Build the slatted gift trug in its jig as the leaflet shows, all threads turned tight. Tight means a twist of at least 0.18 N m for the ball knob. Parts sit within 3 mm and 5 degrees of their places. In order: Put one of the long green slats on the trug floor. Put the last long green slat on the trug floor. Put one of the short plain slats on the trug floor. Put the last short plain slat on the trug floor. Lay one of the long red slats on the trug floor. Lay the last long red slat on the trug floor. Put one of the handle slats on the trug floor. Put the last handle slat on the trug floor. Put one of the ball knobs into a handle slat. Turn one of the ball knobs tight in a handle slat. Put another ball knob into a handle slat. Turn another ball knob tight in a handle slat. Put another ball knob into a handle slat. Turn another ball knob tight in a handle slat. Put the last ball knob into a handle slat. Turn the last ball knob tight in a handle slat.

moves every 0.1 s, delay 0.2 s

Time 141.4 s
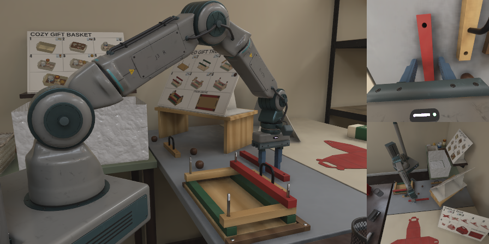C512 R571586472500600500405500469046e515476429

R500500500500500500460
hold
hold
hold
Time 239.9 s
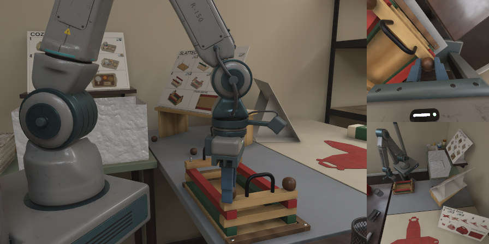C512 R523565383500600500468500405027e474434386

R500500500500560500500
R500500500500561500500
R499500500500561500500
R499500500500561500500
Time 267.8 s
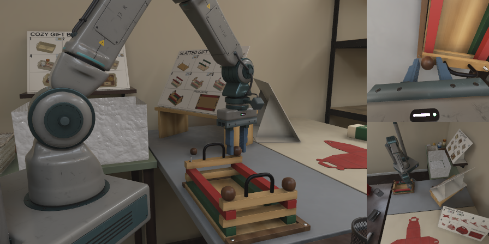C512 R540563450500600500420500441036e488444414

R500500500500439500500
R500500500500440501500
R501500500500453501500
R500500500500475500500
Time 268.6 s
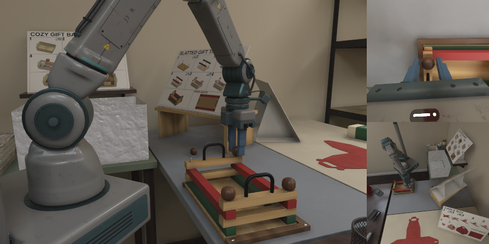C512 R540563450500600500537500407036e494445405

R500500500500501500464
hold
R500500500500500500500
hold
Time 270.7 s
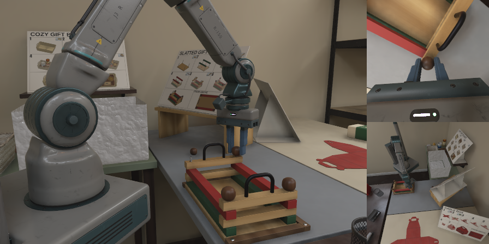C512 R540564450500600500429500571027e483444423

R499499500500561500500
R500498499500561500500e488505520
R500498499500561500500
R500499500500560499500
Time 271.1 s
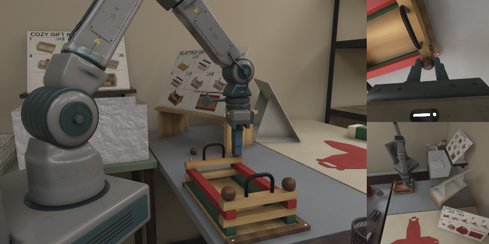C512 R540564450500600500508500600027e479445430

R500499500499560499500
R500499500500561499500
R500498500500561499500
R500498500500561499500
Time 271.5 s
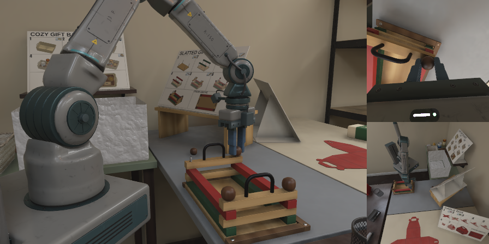C512 R540564450500600500581500558027e474448438

R500499500500560499500
R500499500501556499500
R500499500500536499500
R500498500500515500500
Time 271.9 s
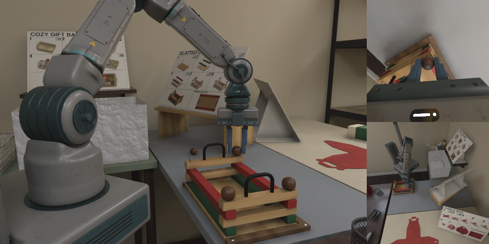C512 R540564450500600500597500475027e470452446

hold
hold
R500499500500499500510
R500499500500499500509
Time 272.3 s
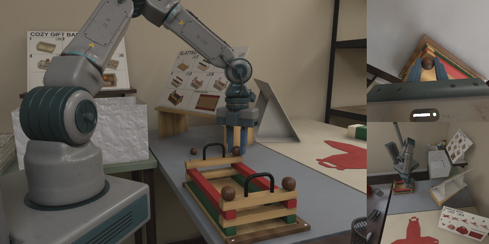C512 R540564450500600500584500445027e468454450

hold
hold
R500500500500496500500
R500500500500476500500
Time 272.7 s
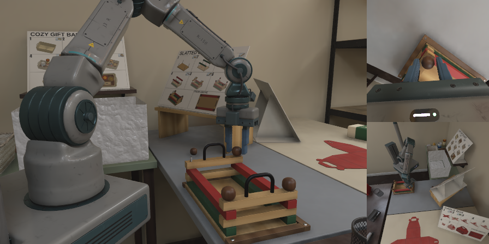C512 R540563451500600500584500446036e468454449

R500500500500454500500
R500500499500442500500
R500500499500440501500
R500500500499440501500
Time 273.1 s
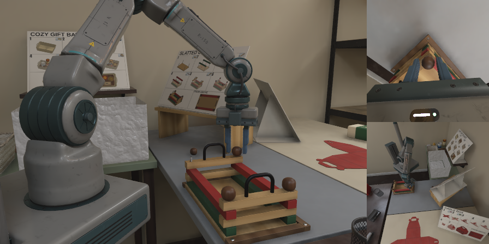C512 R540564451500600500597500476036e470452446

R500500500499439500500
R500500500500439500500
R500500500500439501500
R500500500500440501500
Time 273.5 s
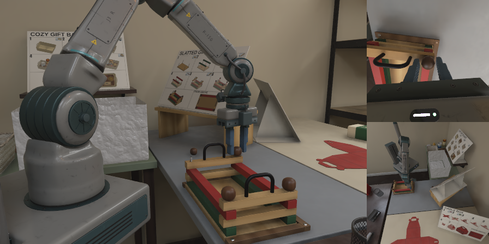C512 R540564451500600500581500558036e474448438

R500501501500440501500
R499500500500440501500
R500500500500439501500
R500500500500439500500
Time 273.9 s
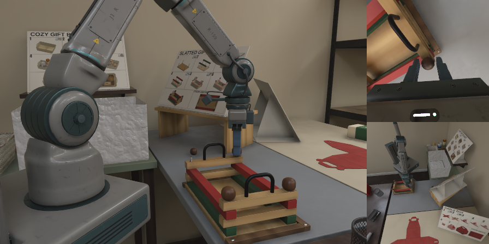C512 R540564451500600500508500600036e479445430

R500500500500439500500
R500500500500440500500
R500500500500440500500
R500500500500440500500
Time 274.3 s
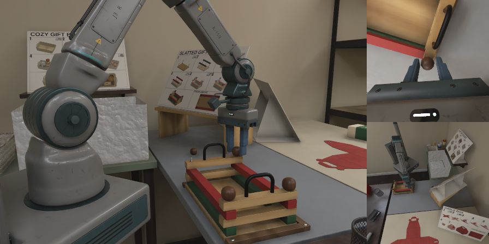C512 R540564451500600500429500570036e483444423

R499500500499439501500e507500489
R500500500499439501500
R500500500500439501500
R500500499501440500500
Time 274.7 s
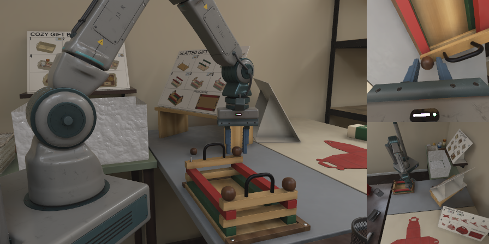C512 R540563450500600500400500491036e486444418

R500500500501440500500
R500500501500439500500
R500501501500439500500
R500500500500440500500
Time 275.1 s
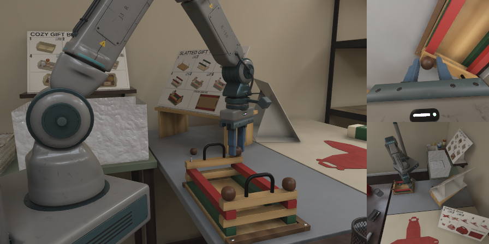C512 R540563450500600500442500418036e490444412

R500500499500444500500
R500500500500463500500
hold
hold
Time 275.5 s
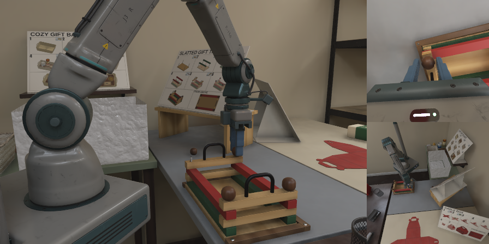C512 R540563450501600500524500403036e494445405

hold
hold
hold
R500501500
hold
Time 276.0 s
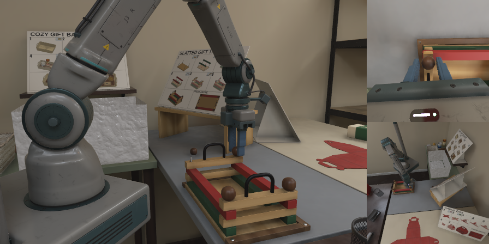C512 R540564451500600500536500407036e495446404

hold
hold
R500500499500500500464
hold
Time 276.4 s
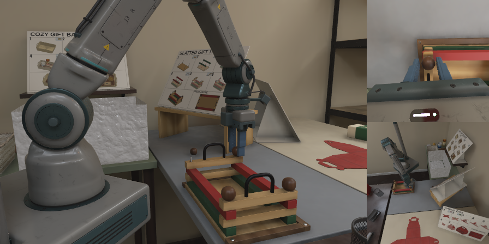C512 R540564451500600500536500407036e495446405

R500500500
hold
R500500500500504500500
R500500500500524500500
R500500500500546500500
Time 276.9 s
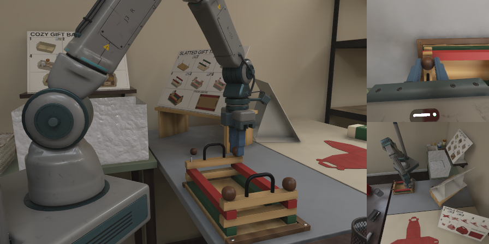C512 R540564450500600500535500406027e495446405

R500500500500558500500
R500500500500560500500
R500500500500561500500
R500500499500561500500
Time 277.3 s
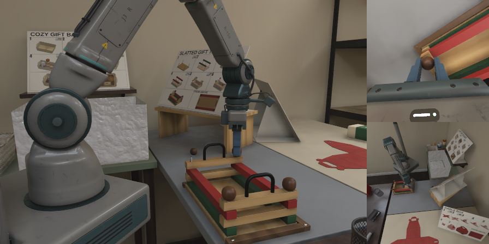C512 R540564451500600500472500404027e492445409

R500500499500561499500
R500499499500560499500
R500499499500560500500
R500499499500561500500
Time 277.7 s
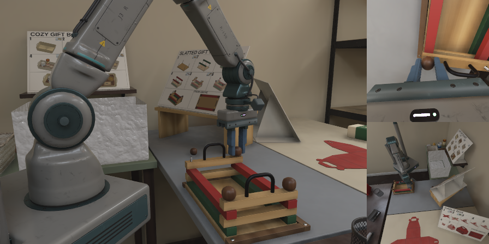C512 R540564451500600500408500460027e488444415

R500499499500561500500
R500499499499561500500
R499499500499561500500
R500499500500560499500
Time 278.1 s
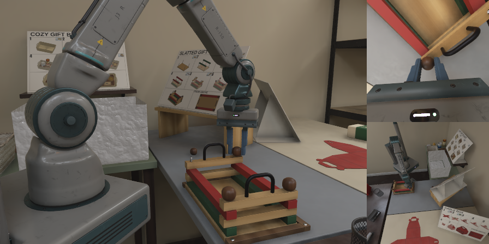C512 R540564450500600500410500544027e485444420

R500499500500560499500e488502518
R500499500500561499500
R500499500500561499500
R500499500500561499500
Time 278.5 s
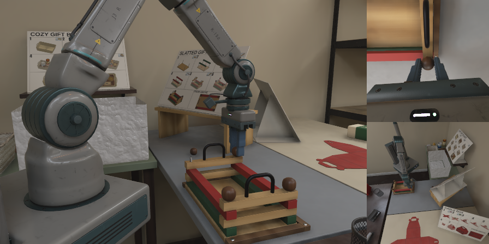C512 R540564450500600500476500597027e481445427

R500499500500560500500
R500499500500560500500
R500498500500561499500
R500498500500561499500
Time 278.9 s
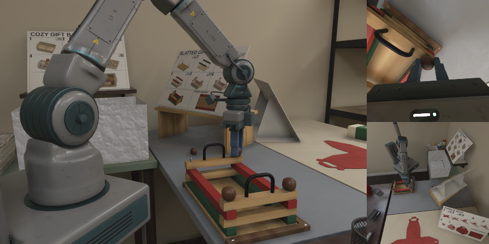C512 R540564450500600500558500581027e477447434

R500499500500560499500
R500499500500560499500
R500499500500561499500
R500498500500557499500
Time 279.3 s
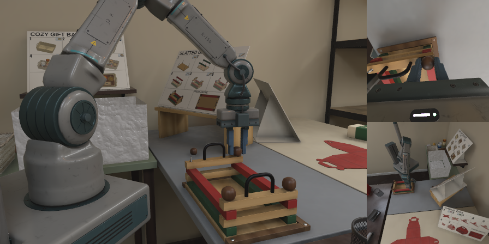C512 R540564450500600500600500508027e473450442

R500498500500537499500
hold
R500499500
hold
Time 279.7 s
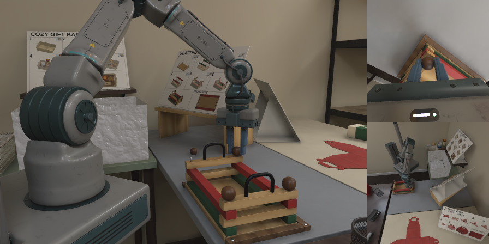C512 R540564450500600500584500446027e469454449

R500499500500500500510
R500499500500500500509
R500500499500496500500
R500501500500476500500
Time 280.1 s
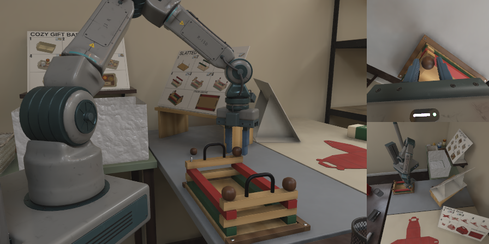C512 R540564450500600500584500445037e469454450

R500501500500454500500
R500500499500442500500
R500500499500439501500
R500500500500439501500
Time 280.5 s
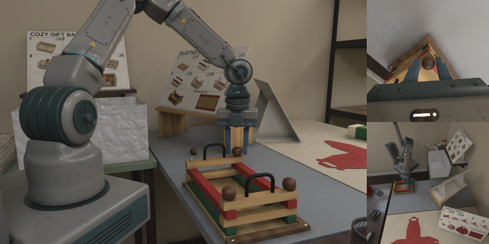C512 R540564450500600500599500486036e470452446

R500500500500439501500
R500500500500439500500
R500500500500440500500
R500500500500440501500
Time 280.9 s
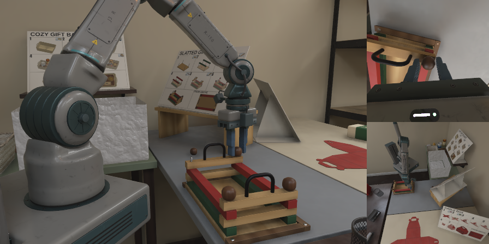C512 R540564450500600500574500567036e475448438

R500500500499439501500e508497487
R500500500500439500500
R499500501500440500500
R500500500500440501500
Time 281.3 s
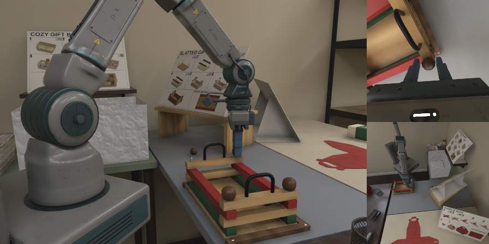C512 R540564450500600500497500600036e479446431

R500500500499439501500
R500500500500439500500
R500499500500440500500
R500500500500440501500
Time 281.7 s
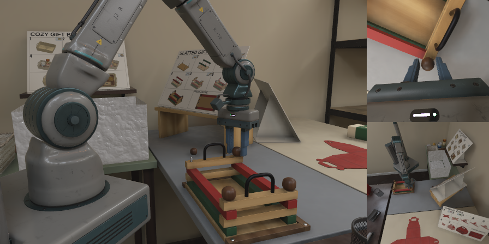C512 R540564450500600500422500562036e483445424

R500500500500439501500
R500500500500439500500
R500500500500440500500
R499500500500440500500
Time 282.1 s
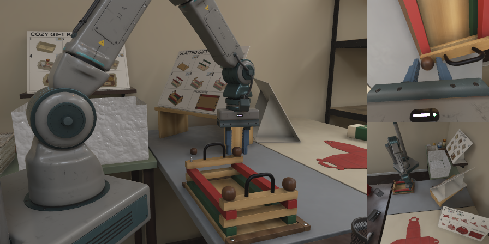C512 R540564450500600500402500480036e487444418

R500500500500439501500
R500500500500439501500
R500500500500440500500
R500500500501440500500
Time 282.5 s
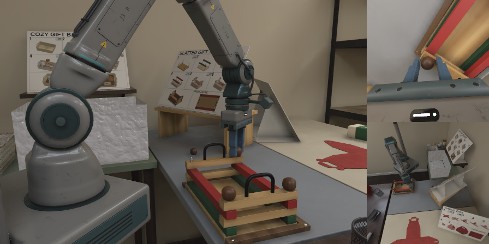C512 R540564450500600500452500412036e490445411

R500500500500443500500
R500500500500463500500
hold
hold
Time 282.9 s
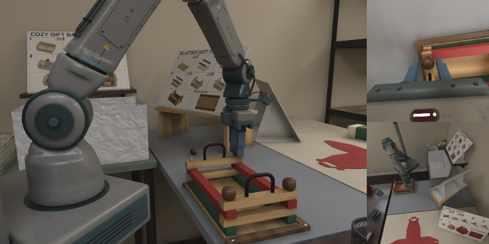C512 R540564450500600500531500405036e494446405

hold
R500500500500500500464
hold
hold
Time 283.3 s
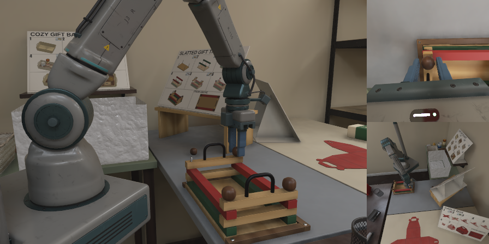C512 R540564450500600500536500407036e495446404

hold
R500500500500504500500
R500500500500524500500e495498509
R500500500500547500500
R500500500500558500500
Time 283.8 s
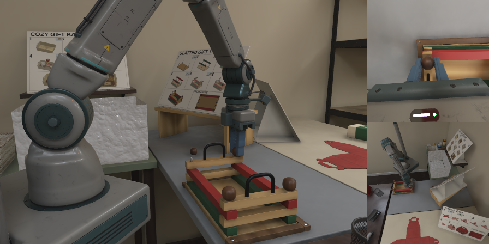C512 R540564450500600500531500405027e495446404

R500500500500560500500
R500500499500561500500
R500500499500561500500
R500500499500561500500
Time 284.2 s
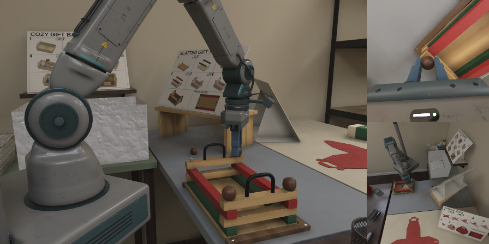C512 R540564451500600500452500412026e491445410

R500500499499561499500
R500500499499561499500
R499500498500560500500
R499500498500560500500
